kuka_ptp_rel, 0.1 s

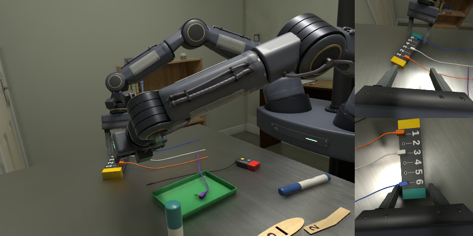R joints 6 64 -15 49 18 61 91, 674 -250 18, 14 34 -93, 93 -38 0, 70. L joints -3 78 11 34 23 67 86, 680 -50 79, 0 -79 -61, -100 -1 0, 76. Torso joints 538. Camera 810 555 329, -38 -89 -27, -91 41 -9

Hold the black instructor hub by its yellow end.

R: PTP_REL {A1 0.01, A2 0.00, A3 -0.02, A4 -0.06, A5 0.04, A6 0.13, A7 0.14}
R: GRIP(29.7)
